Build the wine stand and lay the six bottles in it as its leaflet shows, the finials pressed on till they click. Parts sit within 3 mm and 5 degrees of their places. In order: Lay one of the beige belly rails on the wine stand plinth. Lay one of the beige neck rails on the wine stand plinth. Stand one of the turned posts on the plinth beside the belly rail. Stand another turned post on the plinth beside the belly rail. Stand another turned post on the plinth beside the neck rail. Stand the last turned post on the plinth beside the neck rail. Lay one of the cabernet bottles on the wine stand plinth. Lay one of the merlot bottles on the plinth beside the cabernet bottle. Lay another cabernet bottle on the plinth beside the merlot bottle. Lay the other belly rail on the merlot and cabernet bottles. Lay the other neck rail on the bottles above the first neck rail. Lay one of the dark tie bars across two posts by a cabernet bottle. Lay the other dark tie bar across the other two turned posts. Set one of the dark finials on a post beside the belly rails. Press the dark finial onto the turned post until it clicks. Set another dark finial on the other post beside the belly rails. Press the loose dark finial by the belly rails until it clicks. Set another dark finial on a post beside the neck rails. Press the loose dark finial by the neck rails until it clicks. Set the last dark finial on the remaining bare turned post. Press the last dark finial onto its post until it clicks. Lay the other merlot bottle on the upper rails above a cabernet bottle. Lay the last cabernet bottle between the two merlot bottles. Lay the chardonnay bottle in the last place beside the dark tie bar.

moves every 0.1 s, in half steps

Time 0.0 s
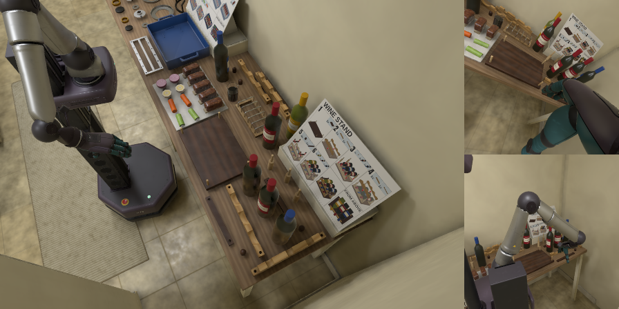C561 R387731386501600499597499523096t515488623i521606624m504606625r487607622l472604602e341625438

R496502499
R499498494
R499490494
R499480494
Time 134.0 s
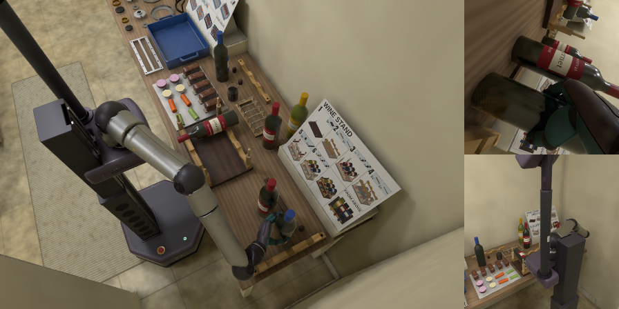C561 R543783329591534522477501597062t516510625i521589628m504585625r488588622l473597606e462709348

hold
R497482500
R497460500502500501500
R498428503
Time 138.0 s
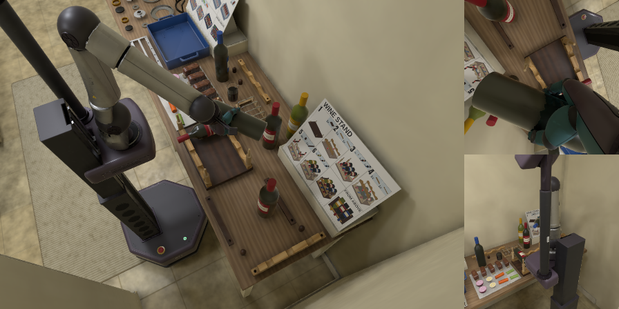C561 R497715411555544571469590469062t514513625i522592627m505588626r488588622l473601604e405617406

R467544555464466491500
R468546554463466490500
R469550549464466488500
R472554549465466490500
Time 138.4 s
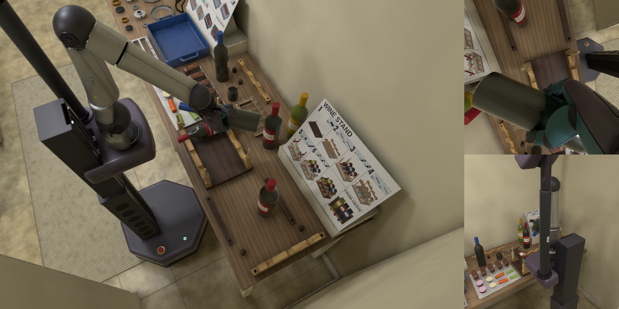C561 R491725420545555570482582446062t514513625i522592627m505588626r487588622l473601604e403617407

R473558547465466490500t498538489i499486501l499497502
R477562542465466490500
R477566538465464490500
R479570532467464491500t500538489r501494500l499499501
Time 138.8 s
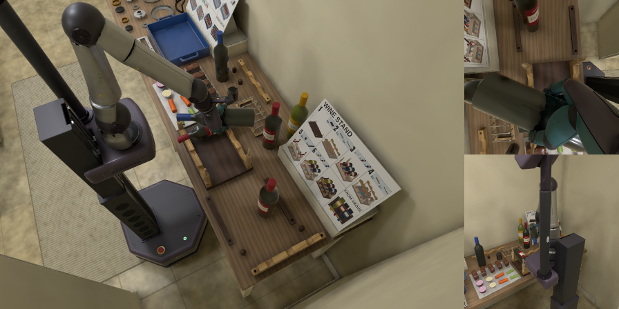C561 R488737427534567566500571429062t513513624i521592627m504588626r487588622l472600604e407618410

R482576529467462491500
R484582525468462489500
R485588524468462489500t501539489i500487501l499497502
R486596522468462489500
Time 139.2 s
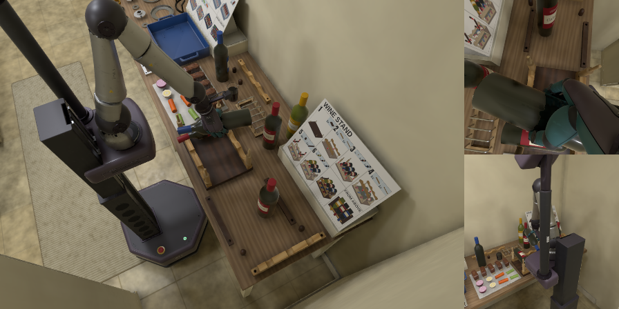C561 R485752432524576560520556420062t513512624i521591627m504588626r487588622l472601604e417621419

R487604521470464490500
R489614519471466492500
R489618515476472492500t502539489l499499501
R491604509482480494500
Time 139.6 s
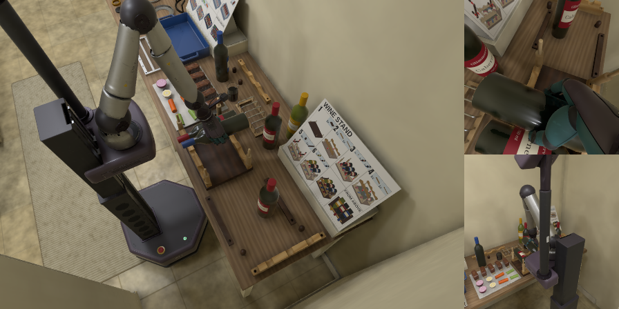C561 R483772436518584551538542418062t513512624i521591627m504588626r487588622l472601604e431633438

R494578501
R495544496t502539489m500480496l499496502
hold
hold
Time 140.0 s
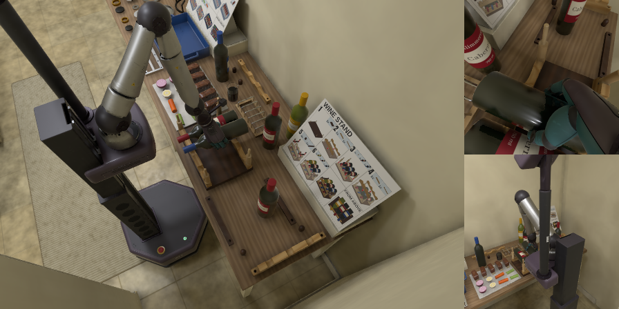C561 R483781436517585549541539418062t515512625i520591627m503588626r487587622l471599605e438642447

hold
Rl500497501
hold
hold
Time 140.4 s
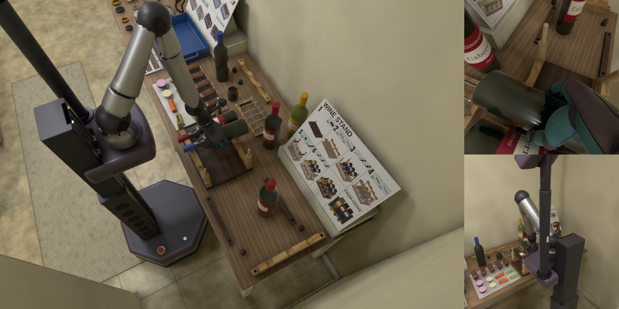C561 R483781436517585549541539418062t516512625i520591627m503587626r487586622l471598606e438643447

Rt500540489r501497499l500496502
R500492493
hold
Rt499540489r501498500l501498501
hold
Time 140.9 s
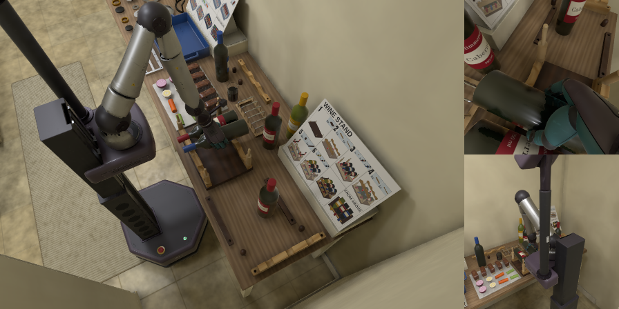C561 R483781435517585549541539418062t516512625i520591627m503587626r488587622l472597606e439643447

R498494496
Rr501495500l500498501
hold
R498498496500498500500
R494512498497496500500
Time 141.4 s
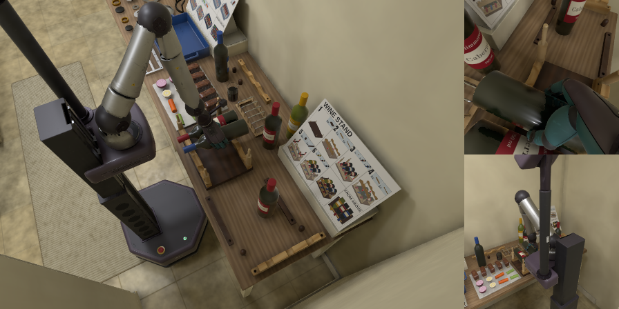C561 R483781435517585549541539418062t516512625i520591627m503587626r488587622l472598606e439643447

R493526500497494500500
R493536500497494500500
R496536499497496500500
R497534498
